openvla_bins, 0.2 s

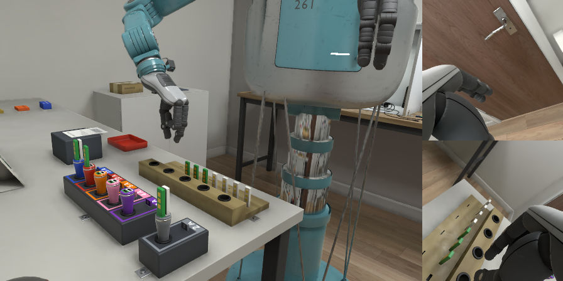R -87 -13 716, -5 96 28, 68 24 -69, 7, tips 15 31 124, 16 63 126, 7 43 74. L 207 -112 422, -4 96 28, 39 -24 89, 96, tips 15 12 123, 21 -106 124, 4 -106 125. Base. Camera 313, 4 -96 -28

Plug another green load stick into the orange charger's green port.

143 145 139 128 127 128 19 128 128 128 128 128 128 128 128 128 128 128 128 128 128 128 255 128 128 128 128 128 128 128 128 128 128 128 128
